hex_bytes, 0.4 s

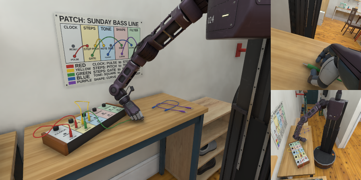R 22 375 732, 42 88 20, 44 0 -90, 11, tips 15 23 91, 14 56 91, 5 37 62, -8 33 55, -18 33 50. Base. Camera 378, 0 28 96, 100 2 0

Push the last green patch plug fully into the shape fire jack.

7F38008327F6803802DFA800800800800800800800800800800800800800800800800800800
